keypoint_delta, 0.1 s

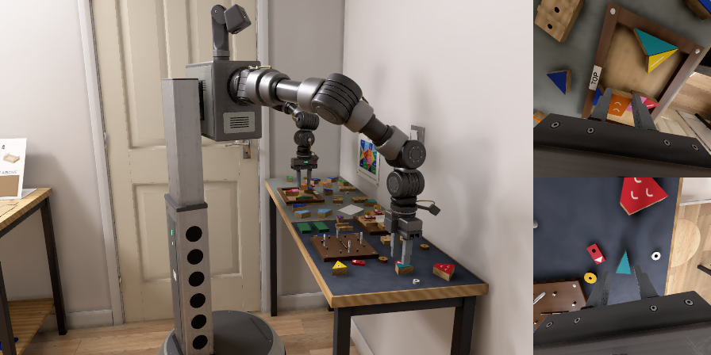R 363 479 1049, 0 100 0, 27 0 -96, 41. L 164 464 1802, 0 100 0, -96 0 -26, 35. Base. Camera 527, 0 23 97, 100 1 0

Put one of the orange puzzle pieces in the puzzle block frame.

R499507499 L500512500505500501496500498 B500500500
